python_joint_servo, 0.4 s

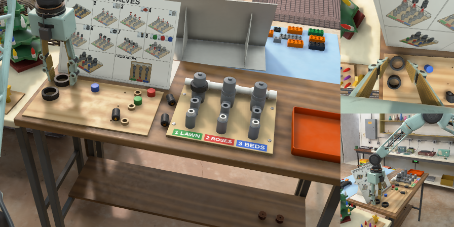R joints 6 61 75 0 44 22, 975 -101 836, 0 0 -100, -48 -88 0, 69. Torso joints 177. Base. Camera -273 -190 1662, 75 -18 -63, -21 -98 3
arm.servo_j([0.106, 1.065, 1.306, -0.001, 0.769, 0.390])
arm.gripper.move(0.069)
torso.move(0.177)
base.move(0.000, 0.000, 0.000)

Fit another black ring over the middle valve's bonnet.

arm.servo_j([0.106, 1.064, 1.308, -0.001, 0.768, 0.390])
arm.gripper.move(0.049)
